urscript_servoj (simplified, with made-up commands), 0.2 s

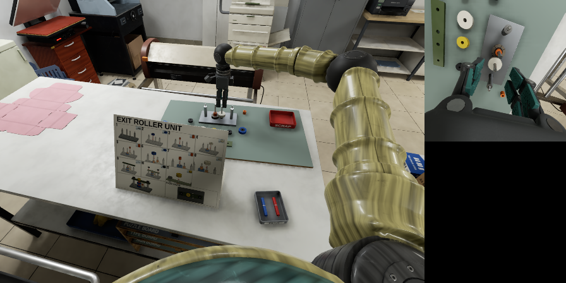R joints 97 48 71 74 99 78 -34, 888 -431 132, 0 0 -100, 85 -53 0, 55. Torso joints 811. Base. Head -24 46. Camera 124 -34 721, 64 -28 -72, -41 -91 0
servoj([1.7010, 0.8408, 1.2345, 1.2837, 1.7217, 1.3665, -0.5936])
rq_move(130)
set_torso([0.811])
set_base([0.000, 0.000, 0.0000])
set_head([-0.4215, 0.7989])

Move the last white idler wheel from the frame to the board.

servoj([1.6856, 0.8375, 1.2302, 1.2764, 1.7194, 1.3492, -0.5975])
set_base([0.000, 0.000, -0.0005])
set_head([-0.4199, 0.7985])
